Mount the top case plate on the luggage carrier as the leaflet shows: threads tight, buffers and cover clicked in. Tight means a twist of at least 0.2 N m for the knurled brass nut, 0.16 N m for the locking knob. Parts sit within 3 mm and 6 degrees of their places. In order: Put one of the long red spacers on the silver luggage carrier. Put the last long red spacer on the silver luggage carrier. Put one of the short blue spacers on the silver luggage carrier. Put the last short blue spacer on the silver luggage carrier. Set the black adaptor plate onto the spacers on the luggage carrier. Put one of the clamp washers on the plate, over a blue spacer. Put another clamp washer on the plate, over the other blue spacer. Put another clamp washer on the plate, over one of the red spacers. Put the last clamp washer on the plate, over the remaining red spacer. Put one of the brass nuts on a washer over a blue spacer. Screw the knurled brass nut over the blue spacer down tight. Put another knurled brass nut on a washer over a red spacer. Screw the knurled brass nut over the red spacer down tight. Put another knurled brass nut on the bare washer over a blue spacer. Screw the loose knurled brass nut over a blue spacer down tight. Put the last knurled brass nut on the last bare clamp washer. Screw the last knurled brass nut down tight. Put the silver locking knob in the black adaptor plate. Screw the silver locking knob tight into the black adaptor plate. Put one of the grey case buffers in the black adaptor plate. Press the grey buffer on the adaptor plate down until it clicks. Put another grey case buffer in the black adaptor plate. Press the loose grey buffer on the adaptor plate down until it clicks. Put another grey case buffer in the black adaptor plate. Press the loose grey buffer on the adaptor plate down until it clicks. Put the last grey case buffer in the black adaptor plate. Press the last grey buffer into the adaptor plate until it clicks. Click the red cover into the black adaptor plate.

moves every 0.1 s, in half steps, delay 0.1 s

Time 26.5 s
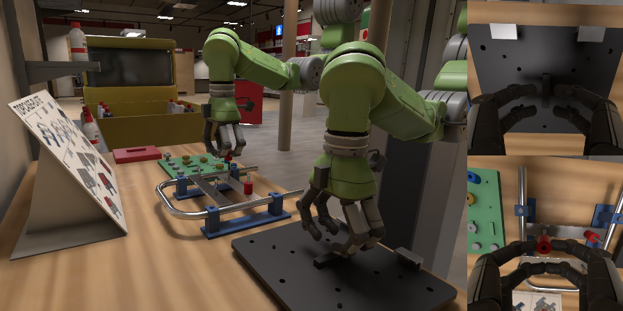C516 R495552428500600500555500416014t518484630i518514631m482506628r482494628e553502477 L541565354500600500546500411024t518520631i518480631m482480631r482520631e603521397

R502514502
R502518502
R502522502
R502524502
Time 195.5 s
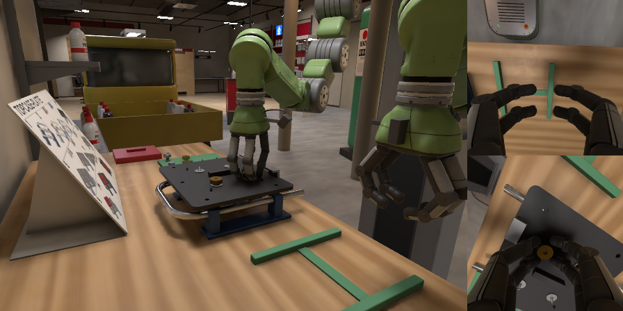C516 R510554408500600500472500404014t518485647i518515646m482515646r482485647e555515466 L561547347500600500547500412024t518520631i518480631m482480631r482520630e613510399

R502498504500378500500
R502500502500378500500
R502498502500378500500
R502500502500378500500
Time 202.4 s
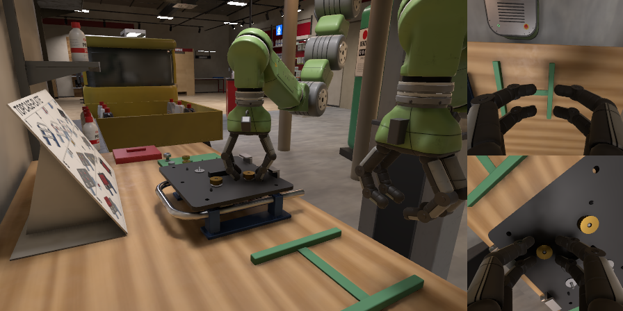C516 R510554408500600500400500509033t518476647i518524647m482524647r482477646e554518465 L561547347500600500547500412024t518520631i518480631m482480631r482520630e613510399

R502484502500416500500r500500501
R502490500500390500500r500502500
R500494498500382500500
R500496496500380500500
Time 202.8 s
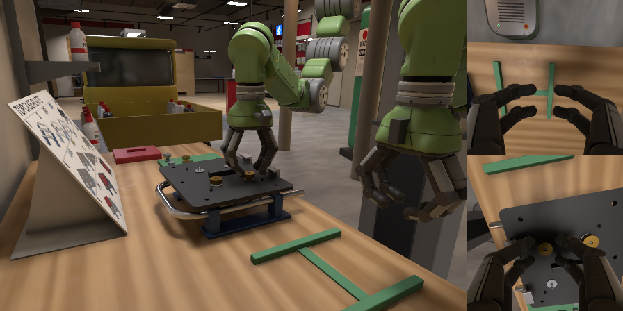C516 R510551408500600500415500447033t518476647i518524647m482524647r482475647e554515465 L561547347500600500547500412024t518520631i518480631m482480631r482520630e613510399

R501498494500380500500
R501498494500380500500
R498498496500380500500
R500498496500380500500
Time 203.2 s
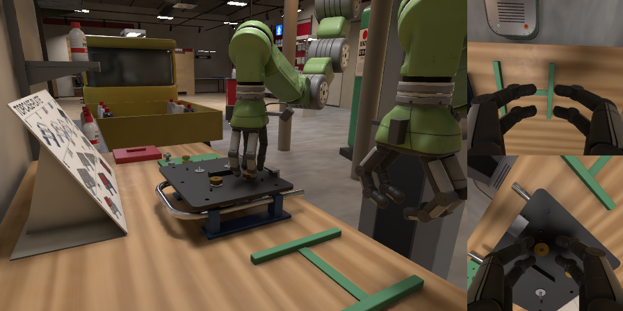C516 R510551406500600500486500401033t518476647i518524647m482524647r482476647e554512464 L561547347500600500547500412024t518520631i518480631m482480631r482520630e613510399

R501498494498382500500
R501498494498382500500
R500500496500382500500
R500502496500380500500
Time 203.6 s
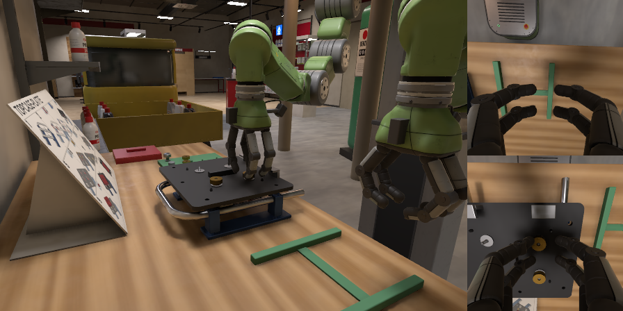C516 R510551404500600500566500425033t518476647i518524647m482524647r482476647e554510464 L561547347500600500547500412024t518520631i518480631m482480631r482520630e613510399

R500504498500380500500
R502510500500406500500
R502516502500452502500
R502516502498486502500
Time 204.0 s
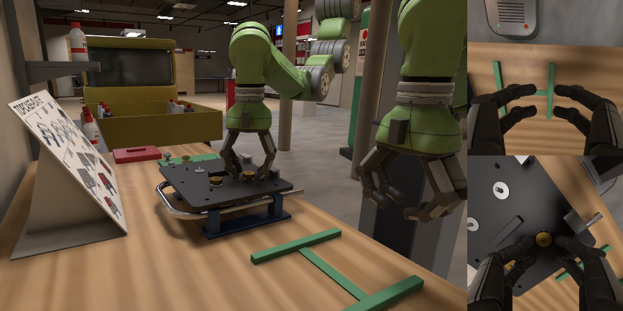C516 R510552404500600500599500485033t518476647i518524647m482524647r482476647e554508464 L561547347500600500547500412024t518520631i518480631m482480631r482520630e613510399

hold
R502502502500500500500
hold
hold
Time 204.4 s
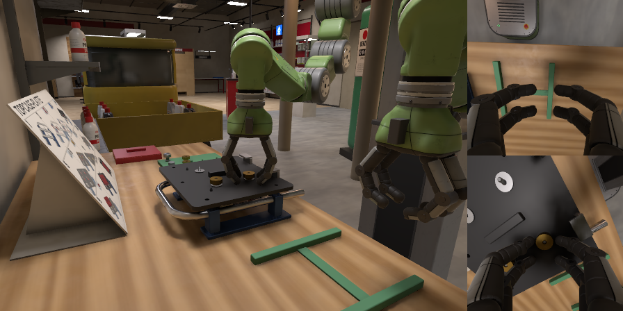C516 R510555404500600500600500492033t518476647i518524647m482524647r482476647e555509464 L561547347500600500547500412024t518520631i518480631m482480631r482520630e613510399

R500498502t500506500i500495500m500495500r500505500
R500498504500502500500
R500498504500504500500t500506500i500495500m500495500r500505500
Rt500501500i500495500m500495500r500506500
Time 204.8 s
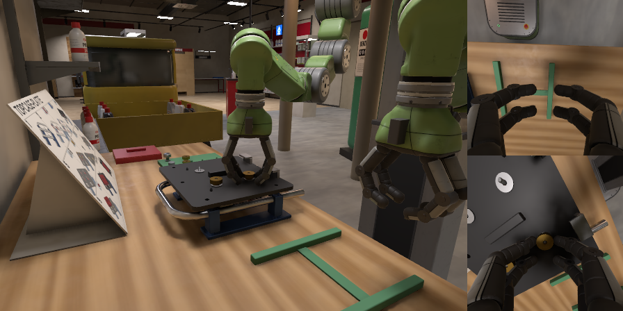C516 R510555404500600500600500491025t518480647i518521647m482520647r482480647e555509464 L561547347500600500547500412024t518520631i518480631m482480631r482520630e613510399

R502498502500502500500i500499500m500495500r500505500
R502498502500502500500m500495500r500506500
Rt500501499m500495500r500506500
R500498502498502500500m500495500r500506500
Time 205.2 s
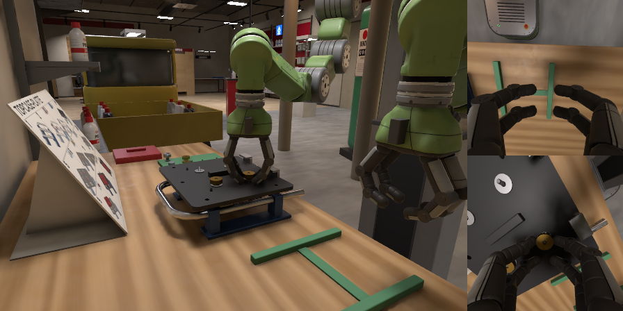C516 R510555404500600500599500489024t518480647i518520647m482515647r482486647e555509464 L561547347500600500547500412024t518520631i518480631m482480631r482520630e613510399

R500498502498504500500m500495500r500506500
Rm500495500r500506500
R502498502500502500500m500495500r500506500
R502498502500502500500m500494500
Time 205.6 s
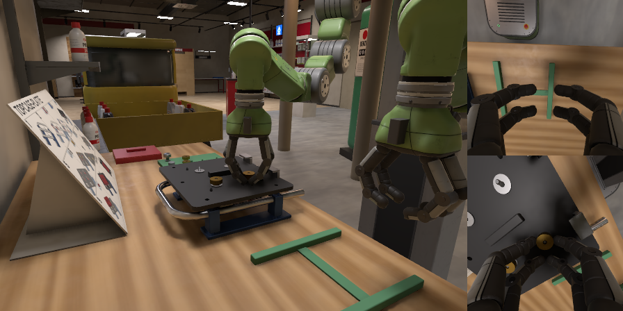C516 R509555404500600500599500487025t518480647i518520647m482509647r482493647e554509464 L561547347500600500547500412024t518520631i518480631m482480631r482520630e613510399

R500498502500502500500t500507497i500489496m500491495r500510495
R500498502500502500500t500521491i500470486m500473483r500527482
R502498504500502500500t500532483i500456473m500461469r500540467
Rt500534481i500454469m500458465r500542464
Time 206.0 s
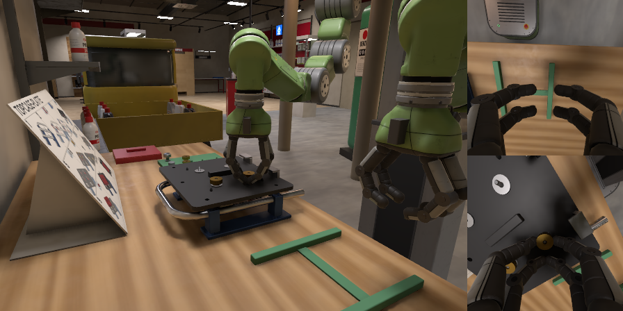C516 R509555404500600500599500486020t518482646i518518646m482506646r482496646e554509464 L561547347500600500547500412024t518520631i518480631m482480631r482520630e613510399

hold
Rm500459466
R502498502
hold
R500498502500508500500
R498498504500524500500
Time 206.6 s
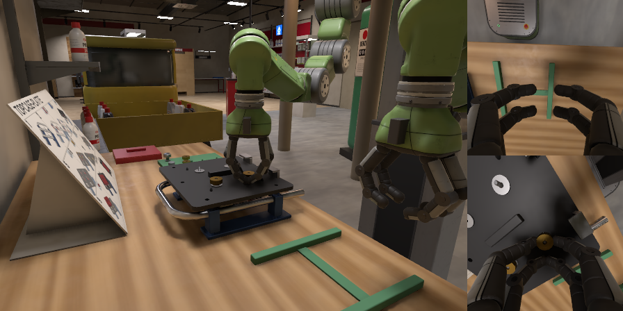C516 R509555404500600500599500485019t518483646i518517646m482506645r482497645e554509464 L561547347500600500547500412024t518520631i518480631m482480631r482520630e613510399

R496498504500536500500
R496498504500540500500
R495496506500542500500
R495498506500542500500
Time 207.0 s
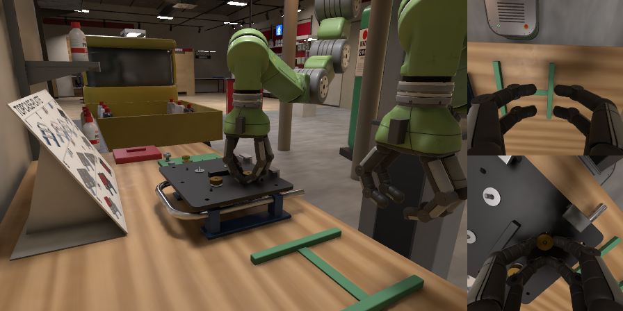C516 R508555404500600500591500458019t517483646i518518646m482506645r482497645e554510464 L561547347500600500547500412024t518520631i518480631m482480631r482520630e613510399

R496498504500534500500
R498496504500522500500
R500498504500512500500
hold
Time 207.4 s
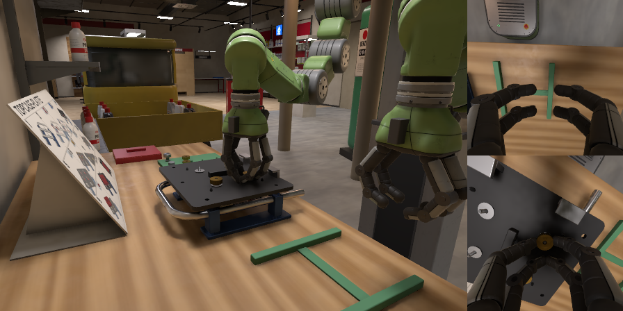C516 R507555404500600500582500443019t517483646i518518646m482506645r482497645e553510464 L561547347500600500547500412024t518520631i518480631m482480631r482520630e613510399

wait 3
R502496502
Rt502533481i499454469
Ri499454469
Ri499454469
Ri498454469
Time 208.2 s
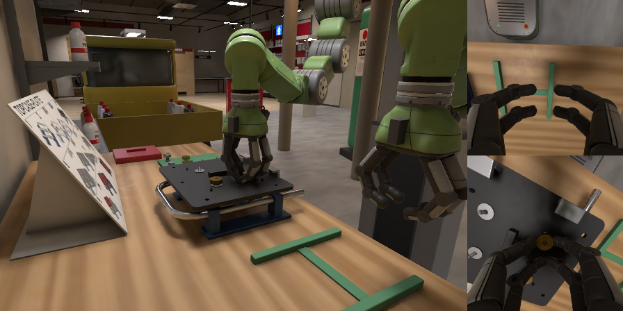C516 R507555404500600500582500443019t517482646i518518646m482506645r482497645e553510464 L561547347500600500547500412024t518520631i518480631m482480631r482520630e613510399

Ri498454469
R500496504500508500500i498454469
R500496504500518500500i498454469
R499496506500520502500i498454469
R500496504500516500500i498454469
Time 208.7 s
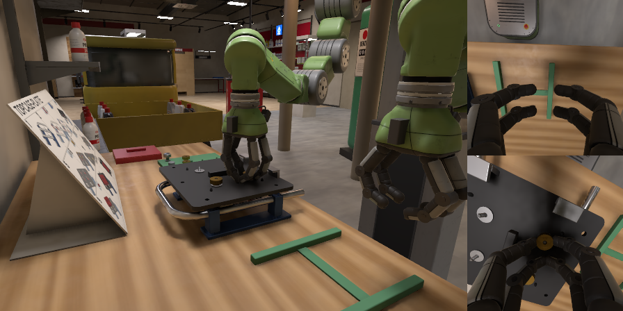C516 R507555405500600500578500438019t517482646i518518646m482506645r482497645e553510464 L561547347500600500547500412024t518520631i518480631m482480631r482520630e613510399

R500496504500512500500i498454469
Ri498454469
Ri498454469
Ri498454469
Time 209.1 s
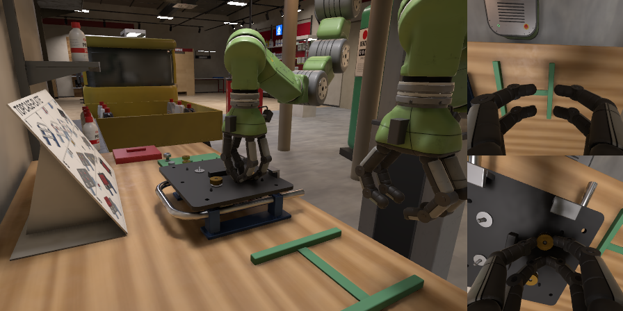C516 R507555405500600500574500433019t517483646i518518646m482506645r482497645e553511464 L561547347500600500547500412024t518520631i518480631m482480631r482520630e613510399

Ri498454469
Ri498454469
Ri498454469
Ri498454469
Ri497454469
R502494504i497454469
Ri497454469
Ri497454469
Ri497454469
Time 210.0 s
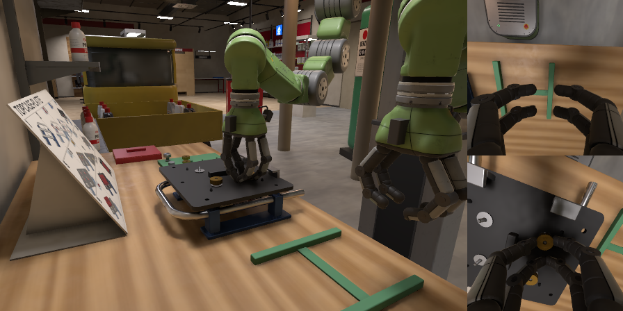C516 R507555405500600500574500433019t517483646i518518646m482506645r482497645e553511464 L561547347500600500547500412024t518520631i518480631m482480631r482520630e613510399

R500496504500510500500i497454469
R499496506500520500500i497454469
R499494506500520500500i497454469
R500496504500514500500i497454469
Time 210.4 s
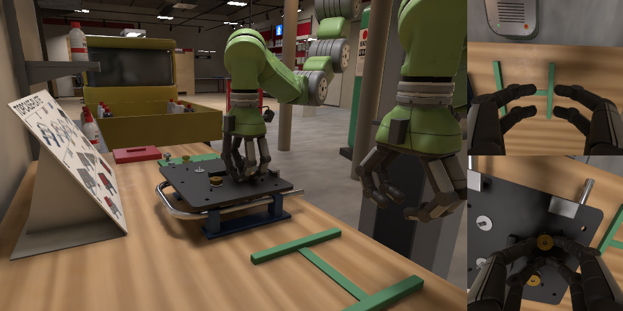C516 R507555405500600500568500427019t517482646i518518646m482506645r482497645e553511464 L561547347500600500547500412024t518520631i518480631m482480631r482520630e613510399

R500496504500508500500i497454469
Ri497454469
Ri497454469
Ri497454469
Rt501526487i497463479m500467477r500533476
Rt501509497i499486495m500487494r500513494
R499492506t500499500i500500501m500500501r500500501
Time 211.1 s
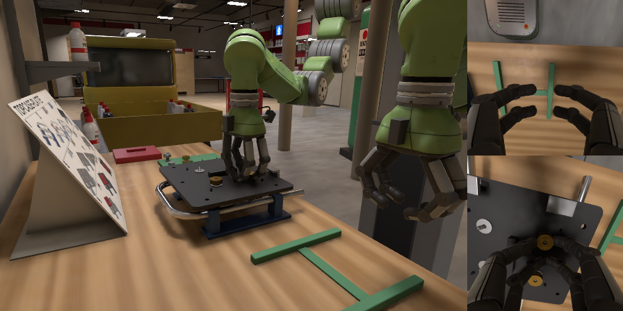C516 R507555405500600500566500425020t517482646i518518646m482506645r482496645e553511464 L561547347500600500547500412024t518520631i518480631m482480631r482520630e613510399

R497478514500500500500i500499500m500500499r500500499
R489464527500494500500i500498499m500499499r500501499
R474468556500482500500i500496498
R460482582502470498500t500502500m500499500r500500499
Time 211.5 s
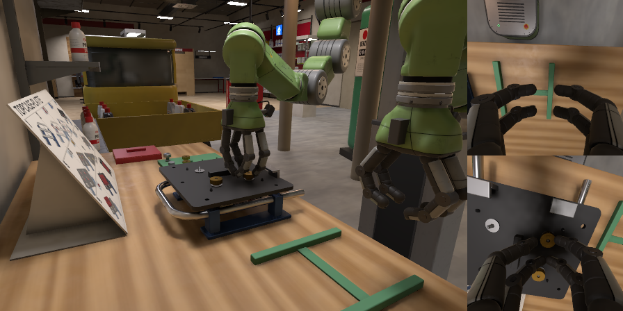C516 R505549409499600499569500427023t517482646i518520647m482508646r482494646e553510467 L561547347500600500547500412024t518520631i518480631m482480631r482520630e613510399

R454490596502466498500t501502500i500498500m500506500r500494500
R454492600502464500500t501503500i500497500m500507500r500491500
R454494600500462500500t501501501m500507501r500491501
R452496602500462500500
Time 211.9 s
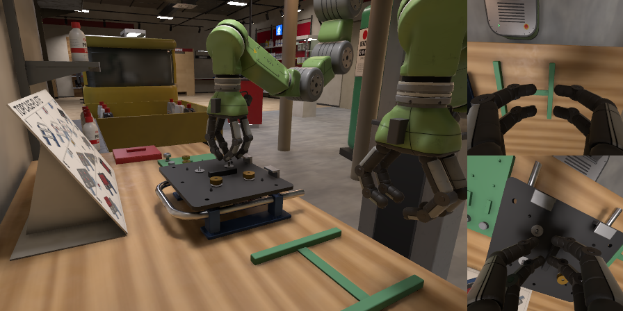C516 R497548426500600500583500444018t518484646i518518646m482512646r482490646e552509474 L561547347500600500547500412024t518520631i518480631m482480631r482520630e613510399

R450500604502462500500
R450504604502462500500
R452512602502462500500
R454518600502462500500
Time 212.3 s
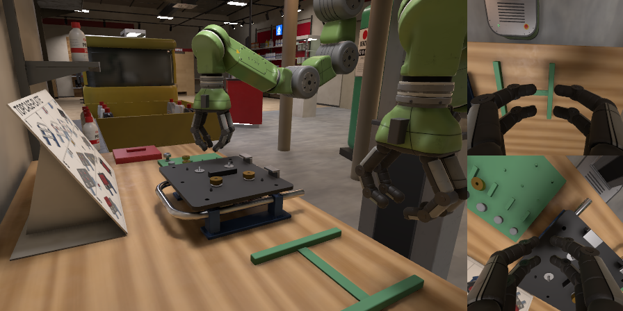C516 R486547447500600499595500469016t518484647i518516646m482515647r482484647e551507483 L561547347500600500547500412024t518520631i518480631m482480631r482520630e613510399

R456524596502464500500
R457526590502464502500
R457530588502466502500
R459532586500466502500
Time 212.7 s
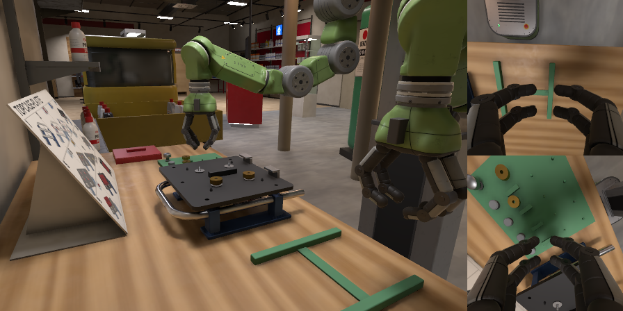C516 R475553469500600500600500498016t518484647i518516646m482515647r482484647e547508491 L561547347500600500547500412024t518520631i518480631m482480631r482520630e613510399

R459532586500466502500
R459532586502466502500
R459532586502466502500
R459530584502468502500
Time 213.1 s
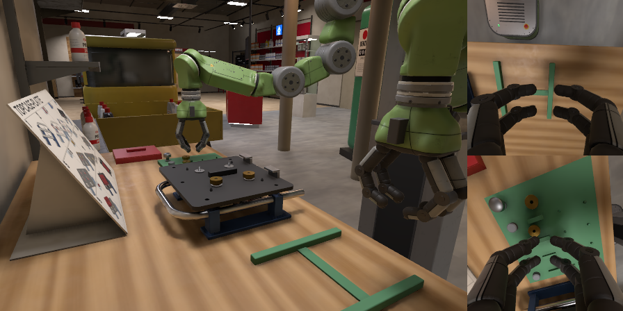C516 R466560487500600500597500523016t518484647i518516646m482515647r482484647e542508497 L561547347500600500547500412024t518520631i518480631m482480631r482520630e613510399

R465526573500474502500
R472520558500482502500
R487510533502490502500
R497502510
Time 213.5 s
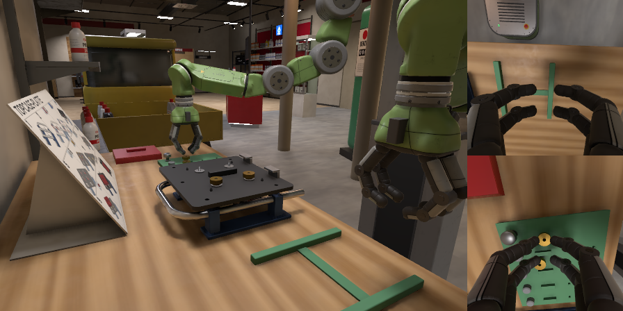C516 R460566501501600499592500538016t518484647i518516646m482515647r482484647e537507501 L561547347500600500547500412024t518520631i518480631m482480631r482520630e613510399

hold
hold
hold
hold
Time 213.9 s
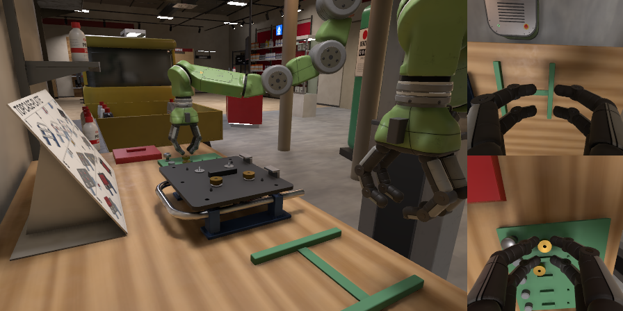C516 R459566502500600500592500540016t518484647i518516646m482515647r482484647e537507501 L561547347500600500547500412024t518520631i518480631m482480631r482520630e613510399

R502500500
R502500498
hold
hold
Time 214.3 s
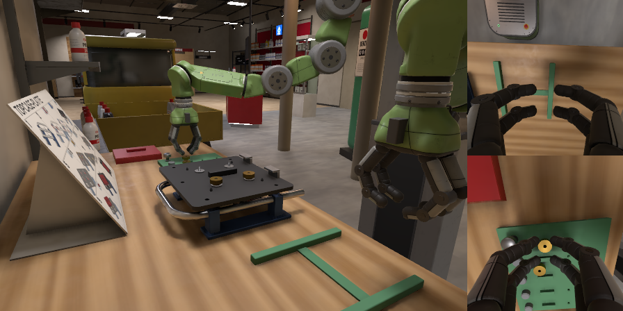C516 R459566502500600500592500540016t518484647i518516646m482515647r482484647e537507501 L561547347500600500547500412024t518520631i518480631m482480631r482520630e613510399

hold
R502512498
R502524498
R504526500
R502520500
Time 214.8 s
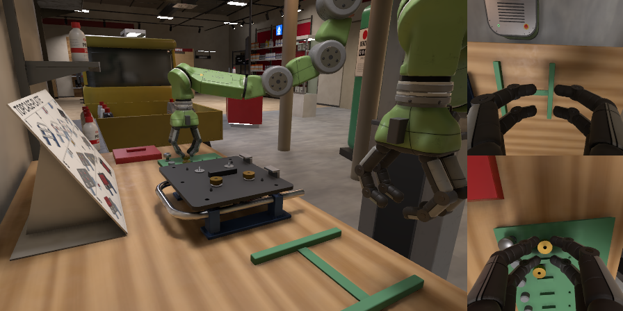C516 R460569501500600500592500540016t518484647i518516646m482515647r482484647e537508501 L561547347500600500547500412024t518520631i518480631m482480631r482520630e613510399

R502510500
R502502500
hold
Rm500501500
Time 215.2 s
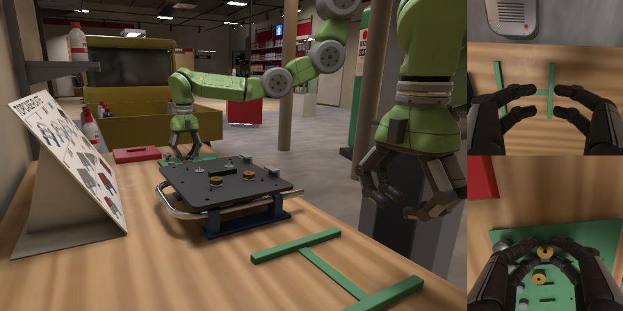C516 R460572501500600500592500540016t518484647i518516646m482515647r482484647e537509501 L561547347500600500547500412024t518520631i518480631m482480631r482520630e613510399

Rt500503500i500498500m500497500r500503500
Rt500505500i500496500m500495500r500505500
Rt500505500
Rt500505500i500496500m500495500r500505500
Rt500505500i500496500m500495500r500505500
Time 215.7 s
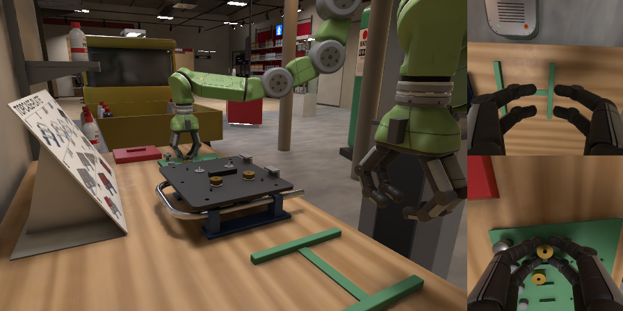C516 R460572501500600500592500540008t518489647i518512646m482511647r482488647e537509501 L561547347500600500547500412024t518520631i518480631m482480631r482520630e613510399

Rt500505500i500496500m500495500r500505500
Rt500501500i500496500m500495500r500505500
Ri500495500r500504500
Rt500499499i500495500
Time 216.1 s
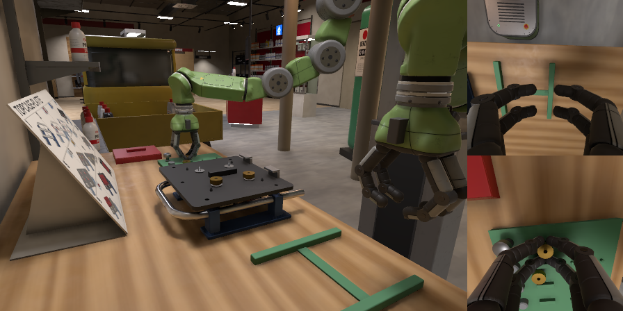C516 R460572501500600500592500540002t518492647i518509647m482508647r482493647e537509501 L561547347500600500547500412024t518520631i518480631m482480631r482520630e613510399

Rt500504499i500497499m500495498r500504498
Rt500508497i500493496m500490495r500509495
Rt500512496i500489494m500486493r500514493
R502498500t500511495i500488494m500485493r500515493
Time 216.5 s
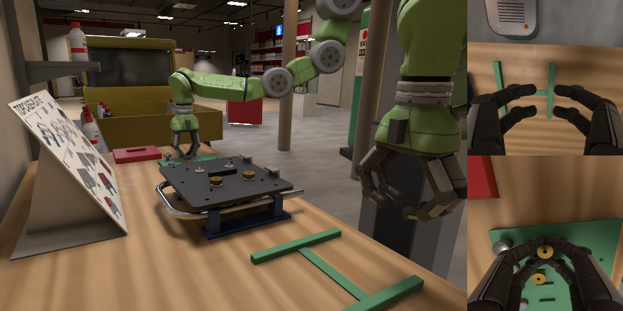C516 R460572501500600500592500540000t519494647i518507646m482506647r482494646e537509501 L561547347500600500547500412024t518520631i518480631m482480631r482520630e613510399

R505482492500494500500
R508464479500482500500
R515452451500462500500
R521454428500446500500
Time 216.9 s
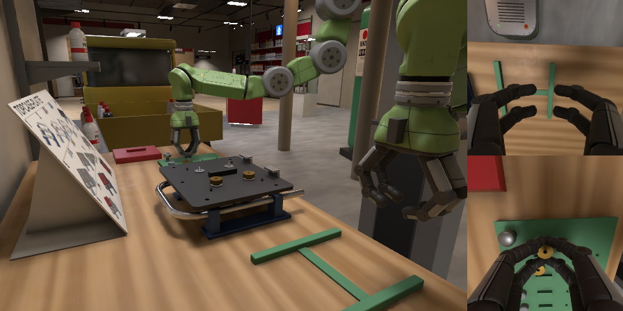C516 R461566497500600500585500552000t519495646i518507646m482506647r482495646e538507499 L561547347500600500547500412024t518520631i518480631m482480631r482520630e613510399

R525454414500438500500
R527454412500436500500
R527456412498434498500
R525458414498434498500
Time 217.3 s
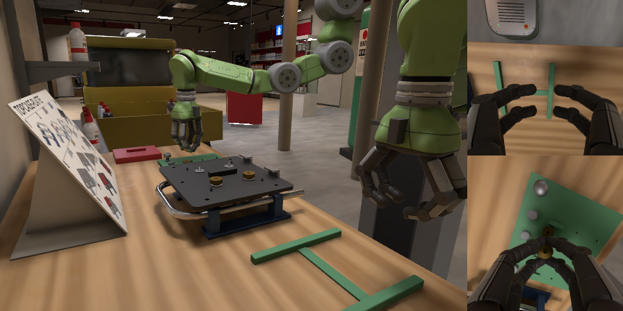C516 R465558481499600500558500581000t519495646i518507646m482506647r482495646e541505494 L561547347500600500547500412024t518520631i518480631m482480631r482520630e613510399

R525460410500432500500
R527466406500432500500
R530472402500430498500e502470464 Le498502498
R530478396498428498500
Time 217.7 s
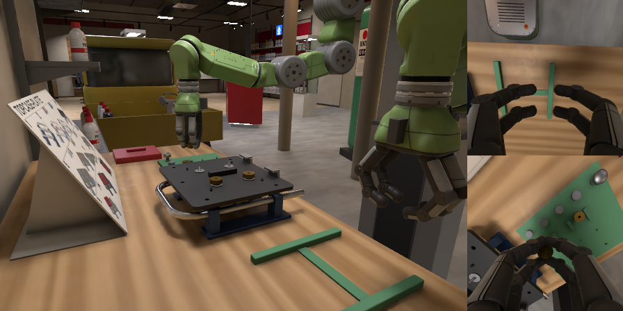C516 R471550458500600501506499600000t519495646i518507646m482506647r482495646e543499485 L561547347500600500547500412024t518520631i518480631m482480631r482520630e613510399

R531486393498426500500
R533494393498426500500
R531498393498426500500
R531502394498430500500
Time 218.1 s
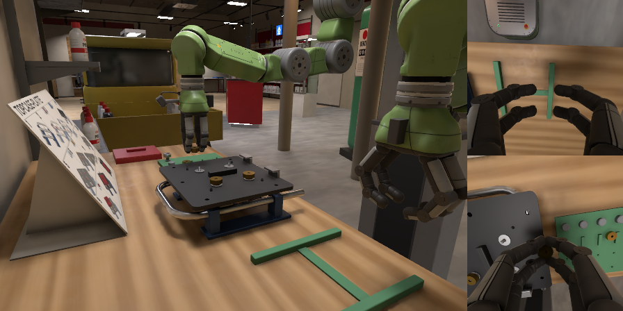C516 R477548435500600500453500588000t519495646i518507646m482506647r482495646e542494476 L561547347500600500547500412024t518520631i518480631m482480631r482520630e613510399

R527506414498444500500
R520510436498462500500
R511506467498482502500
hold
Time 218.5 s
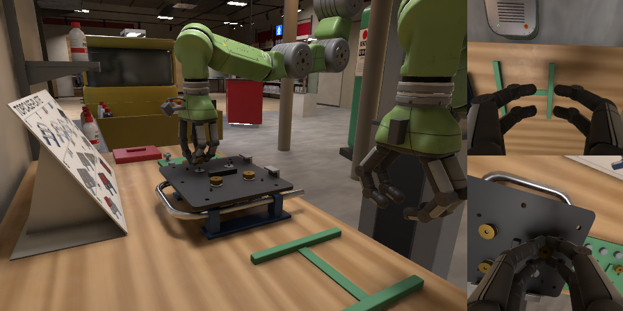C516 R481550421500600501429500570000t519495646i518507646m482506647r482495646e542493469 L561547347500600500547500412024t518520631i518480631m482480631r482520630e613510399

R500498504498500500500
hold
hold
hold
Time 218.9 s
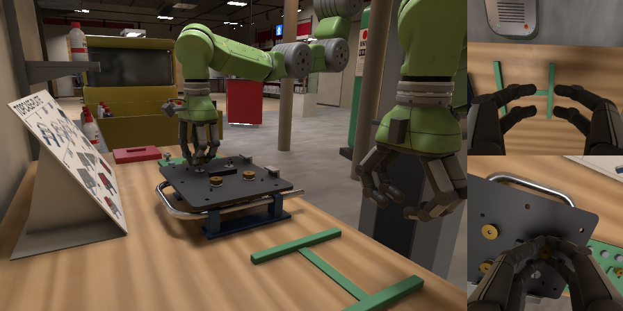C516 R481550421500600500429500570000t519495646i518507646m482506647r482495646e541493469 L561547347500600500547500412024t518520631i518480631m482480631r482520630e613510399

R502498500
R502500502
R502502502
R502506502
R502508502
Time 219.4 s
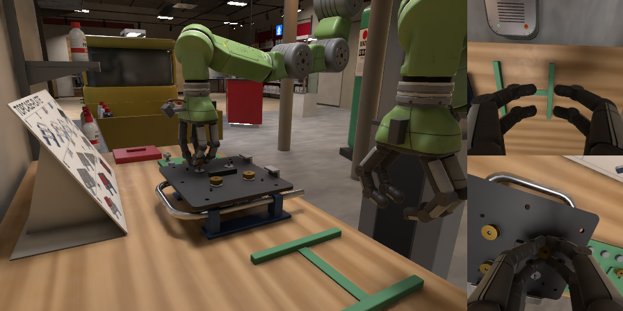C516 R481551421500600500429500570000t519495646i518507646m482506647r482495646e541493469 L561547347500600500547500412024t518520631i518480631m482480631r482520630e613510399

R502508502
hold
hold
hold
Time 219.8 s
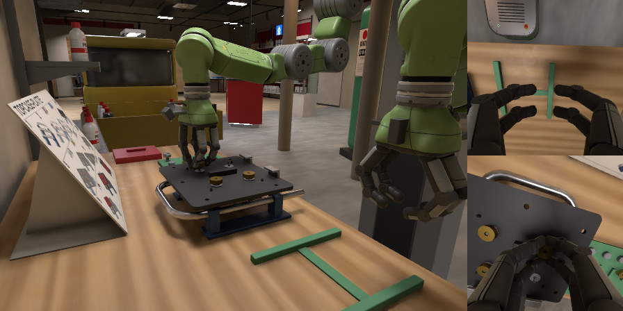C516 R481552421500600500429500570000t519495646i518507646m482506647r482495646e542494469 L561547347500600500547500412024t518520631i518480631m482480631r482520630e613510399

R502498502
hold
hold
R502498504
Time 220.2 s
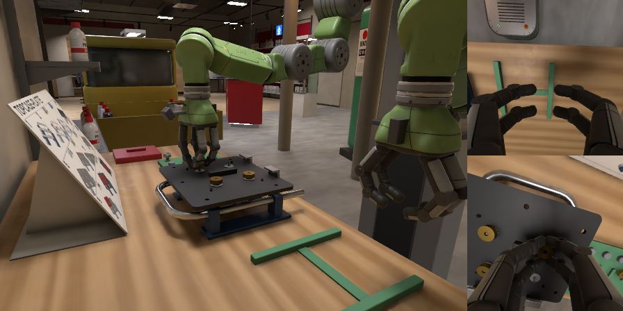C516 R481552421500600500429500570000t519495646i518507646m482506647r482495646e542494469 L561547347500600500547500412024t518520631i518480631m482480631r482520630e613510399

hold
hold
hold
R502504502t499512494i500483491m500481490r500519490
R502508502500508500500i500482491m500480490r500520490
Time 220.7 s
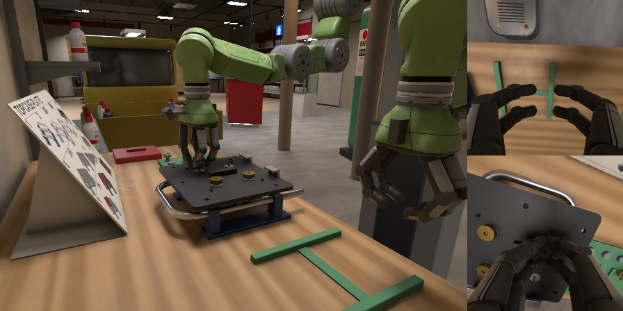C516 R481552421500600500429500570000t519495646i518506646m482506647r482495646e542494469 L561547347500600500547500412024t518520631i518480631m482480631r482520630e613510399

R502506502500546500500t500513493m500480489
R502502502500588500500r500520489
R502498502500610502500
R502498502500614502500
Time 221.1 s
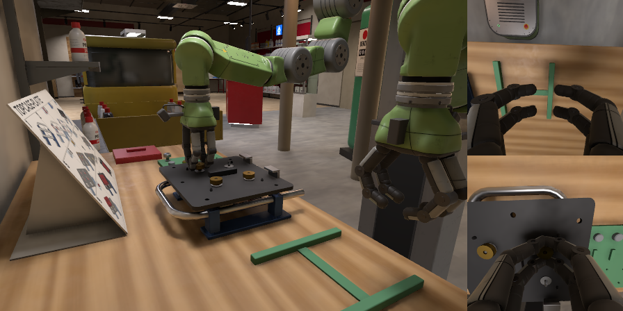C516 R481554421500600500474500596000t520497645i518503644m482504645r482498645e542497469 L561547347500600500547500412024t518520631i518480631m482480631r482520630e613510399

R502498502500614500500
R502498502500614500500r500517491
R502498502500614500500
R502498502500614500500
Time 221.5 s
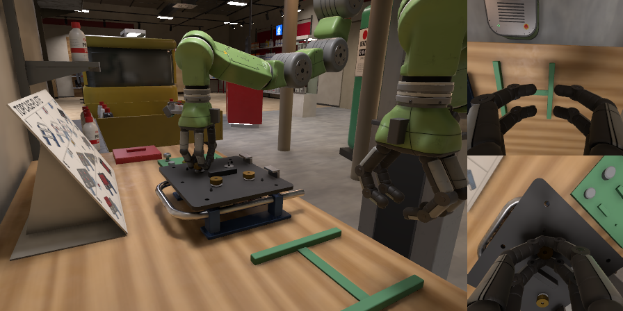C516 R481553421500600500553500585000t520497645i518503645m482503645r482497645e541500469 L561547347500600500547500412024t518520631i518480631m482480631r482520630e613510399

R502498502500614500500
R502498502500614500500m500482491
R502498502500614500500
R502498504500614500500
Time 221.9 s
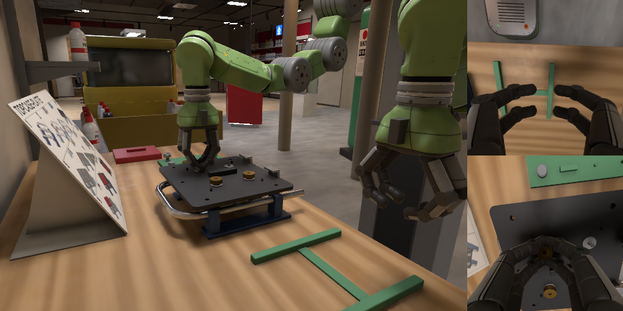C516 R481553421500600500596500528000t520496645i518503645m482503645r482497646e541502469 L561547347500600500547500412024t518520631i518480631m482480631r482520630e613510399

R502498504500614500500
R502498504500614500500
R502498504500616500500
R502498504500616500500t499512494
